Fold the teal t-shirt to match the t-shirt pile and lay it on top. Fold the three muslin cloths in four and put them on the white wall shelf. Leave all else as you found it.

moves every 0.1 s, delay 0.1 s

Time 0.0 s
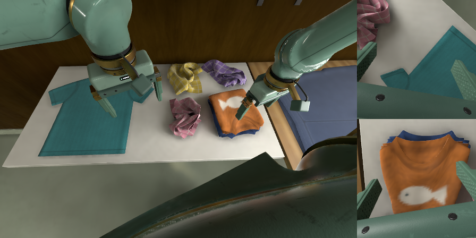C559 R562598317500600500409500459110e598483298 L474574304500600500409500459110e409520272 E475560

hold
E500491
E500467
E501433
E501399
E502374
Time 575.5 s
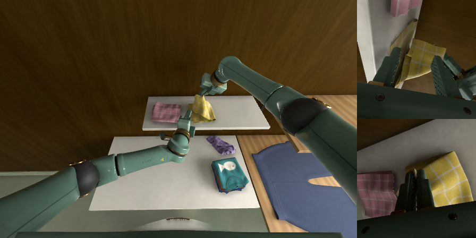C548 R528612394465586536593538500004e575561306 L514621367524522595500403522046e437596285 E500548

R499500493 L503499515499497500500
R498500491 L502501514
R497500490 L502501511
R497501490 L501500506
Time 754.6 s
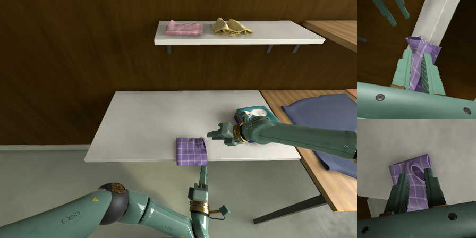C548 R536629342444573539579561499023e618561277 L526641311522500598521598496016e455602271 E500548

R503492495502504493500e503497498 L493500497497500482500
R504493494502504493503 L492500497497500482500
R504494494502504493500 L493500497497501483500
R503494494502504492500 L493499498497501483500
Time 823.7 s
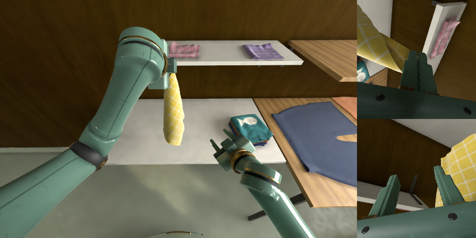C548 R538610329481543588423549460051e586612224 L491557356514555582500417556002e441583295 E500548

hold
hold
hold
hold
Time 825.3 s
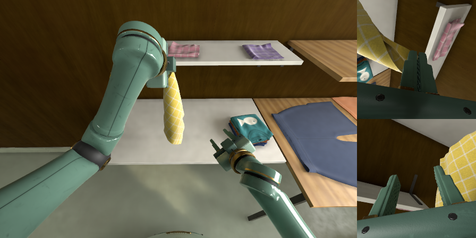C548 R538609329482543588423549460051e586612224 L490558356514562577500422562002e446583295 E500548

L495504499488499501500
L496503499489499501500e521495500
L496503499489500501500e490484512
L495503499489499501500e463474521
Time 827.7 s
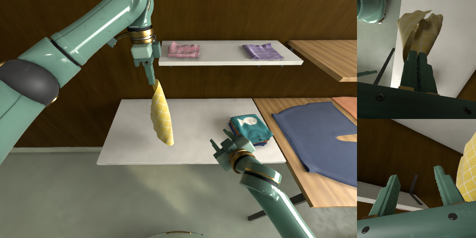C548 R538610329482543588423549460051e586612224 L478569354507599493500507600002e428539309 E500548

hold
hold
hold
hold
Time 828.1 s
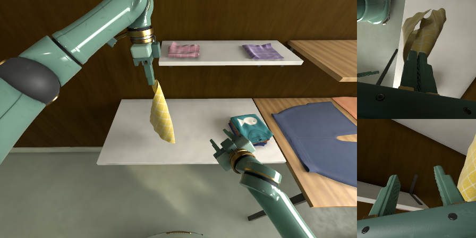C548 R538610329481543588423549460051e586612224 L478569354507599491500509600002e428538309 E500548

hold
hold
hold
hold
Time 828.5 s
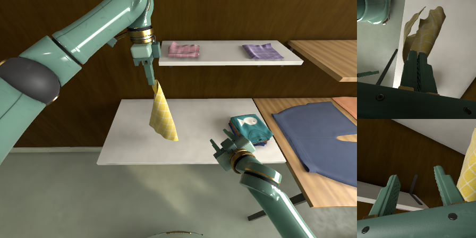C548 R538610329481543588423549460051e586612224 L478569354507599491500509600002e428538309 E500548

hold
hold
hold
hold
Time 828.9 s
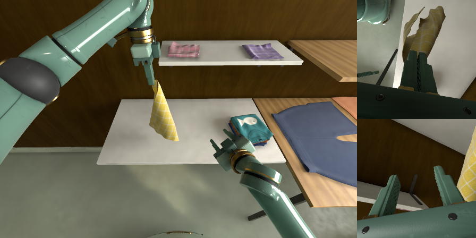C548 R538610329481543588423549460051e586612224 L478569354507599491500509600002e428538309 E500548

hold
hold
hold
hold
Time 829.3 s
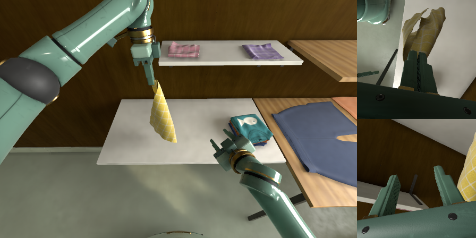C548 R538610329481543588423549460051e586612224 L478569354507599491500509600002e428538309 E500548

hold
hold
hold
hold
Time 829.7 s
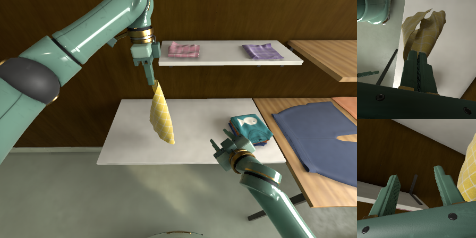C548 R538610329481543588423549460051e586612224 L478569354507599491500509600002e428538309 E500548

hold
hold
hold
hold
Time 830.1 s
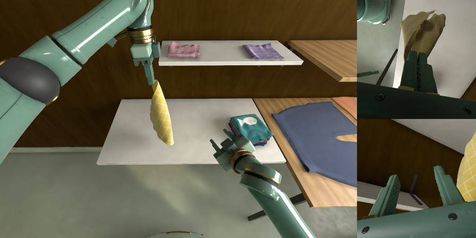C548 R538610329481543588423549460051e586612224 L478569354507599491500509600002e428538309 E500548

hold
hold
hold
hold
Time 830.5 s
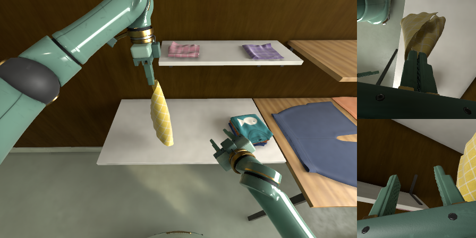C548 R538610329481543588423549460051e586612224 L478569354507599491500509600002e428538309 E500548

hold
hold
hold
hold
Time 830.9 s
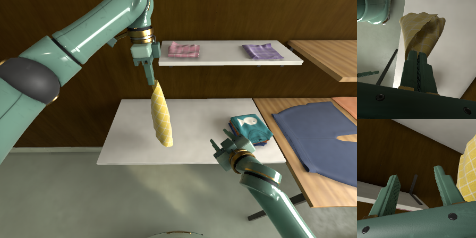C548 R538610329481543588423549460051e586612224 L478569354507599491500509600002e428538309 E500548

hold
L500500499500496500500
L501500500500492500500
L501500500500488500500
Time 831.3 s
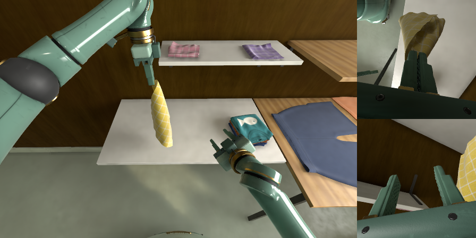C548 R538610329481543588423549460051e586612224 L478569354508599492495509599002e428538309 E500548

L501499500500485501500
L501499500501483501500
L502500500501482500500
L502500500501483500500
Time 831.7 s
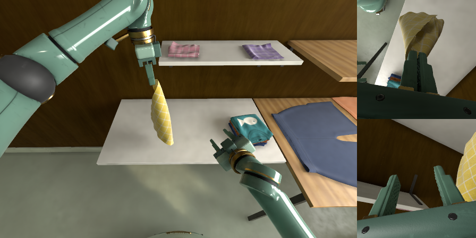C548 R538610329481543588423549460051e586612224 L479569354508599494472508596002e426537308 E500548

L502499501500483500500
L502499500500483500500
L503499500501482501500
L502500500501482501500
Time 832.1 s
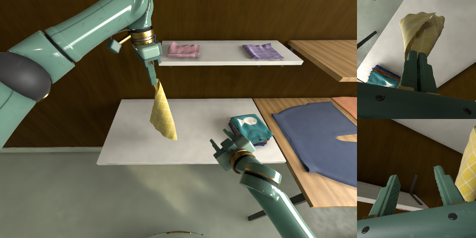C548 R538610329481543588423549460051e586612224 L480569355509600497449507586002e425535308 E500548

L503499500501482500500
L503499500501483500500
L503499500501483500500
L503500500500483501500
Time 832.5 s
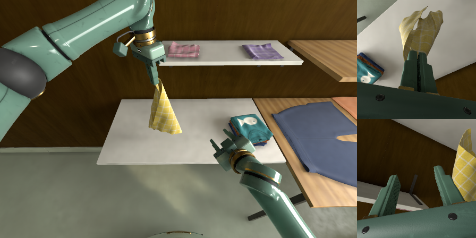C548 R538610329481543588423549460051e586612224 L481569355509600500429506570002e424533308 E500548

L503500500500482501500
L504499500501482500500
L504499500501483500500
L503499500501483500500
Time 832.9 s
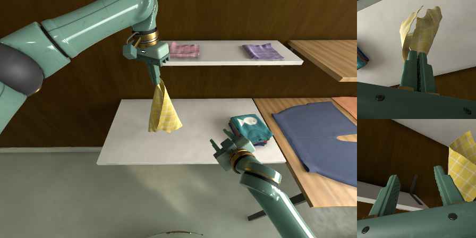C548 R538610329481543588423549460051e586612224 L482569355507600503413505550002e425531308 E500548

L503499500501483500500
L504499500501482501500
L504500500500482501500
L504500500500483500500
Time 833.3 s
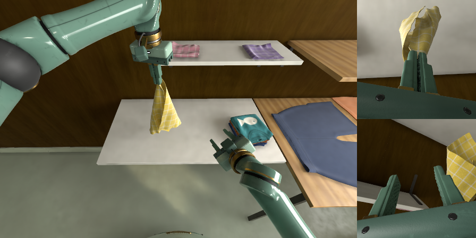C548 R538610329482543588423549460051e586612224 L484569355505600505404504526002e426528308 E500548

L504499500500483500500
L504499499500483500500
L504499499500482500500
L505499499500482500500
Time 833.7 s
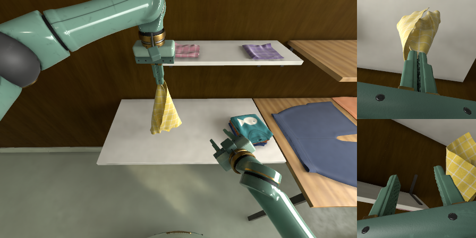C548 R538610329481543588423549460051e586612224 L485569355504600506400504501002e427526308 E500548

L505499500500483500500
L505500500499483500500
L505500500499483500500
L506499499500482500500
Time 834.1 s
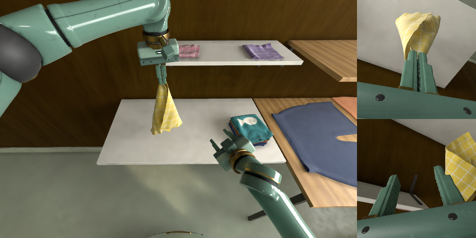C548 R538610329482543588423549460051e586612224 L488569355502600506403503476002e430523308 E500548

L506499499500482500500
L506499499499483500500
L506500500499483500500
L507500500500483500500
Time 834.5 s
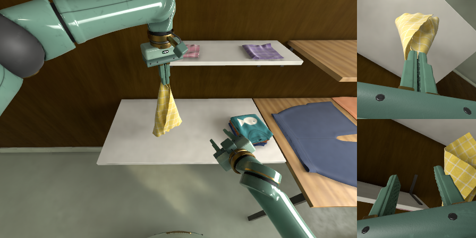C548 R538610329482543588423549460051e586612224 L490569355500600505412503453002e434521307 E500548

L507500500500483500500
L507499499500483500500
L507499499500482500500
L507499500499482500500
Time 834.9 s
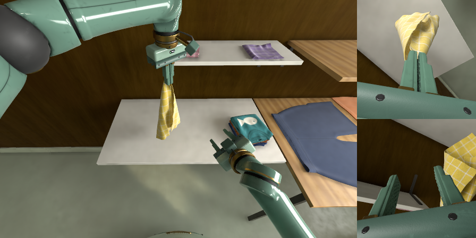C548 R538610329482543588423549460051e586612224 L493569355499600505427502432002e438518307 E500548

L508500500499483500500
L508499500500483500500
L508500499500482500500
L508499499500482500500
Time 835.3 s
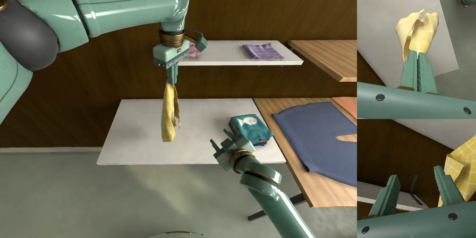C548 R538610329482543588423549460051e586612224 L496569355498600503446501416002e442517307 E500548

L508500499499483500500
L507499500499486500500
L505500500500490500500
hold
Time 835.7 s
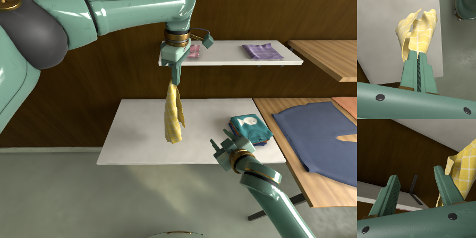C548 R538610329482543588423549460051e586612224 L499570355497600501464500407002e447516306 E500548

hold
L500499500500500500500
hold
hold
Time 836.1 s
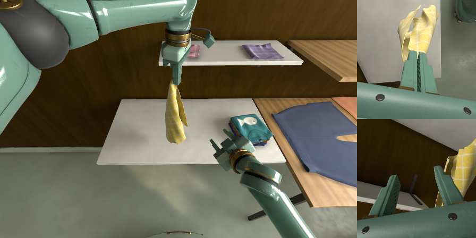C548 R538610329481543588423549460051e586612224 L499570355497600501466500406002e447516306 E500548

hold
R499500499
R496503499499501502500e499501502
R490507499497502504500e497502506
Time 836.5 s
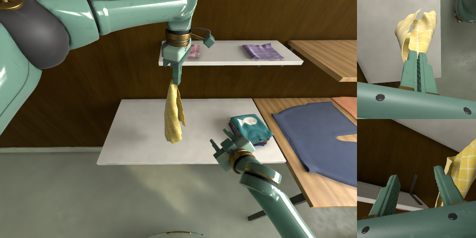C548 R538610329481544588422548460051e586612224 L499570355497600501465500406002e447516306 E500548

R483511500494504507500e495502511
R476515499492505509500e493502516
R471519497491507511500e492503519
R467520495491509511500e491504522
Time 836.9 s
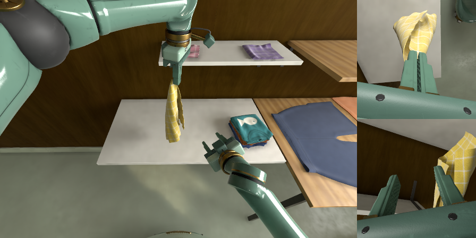C548 R529616328482550585414534462051e583613230 L499570355497600501465500406002e447516306 E500548

R465520494492511511500e490502526
R465519493494512511500e490501527
R467516491496512511500e490500528
R470512491499513510500e490499528
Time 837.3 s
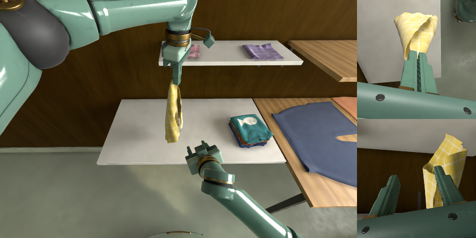C548 R514624326488555583405517475051e579613240 L499570355497600501465500406002e447516306 E500548

R475509492502513509500e490497528
R479506492505512508500e491496526
R483503493507510508500e492496523
R486500495508508507500e494496520
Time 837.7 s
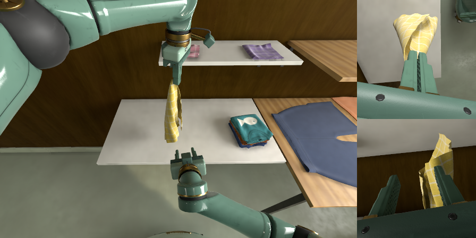C548 R505627323497548588401507493051e575612251 L499570355497600501465500406002e447516306 E500548

R490499496507506506500e495496517
R493498497506504505500e496497513
R496498497504502503500e498498508
R498498499502501502500
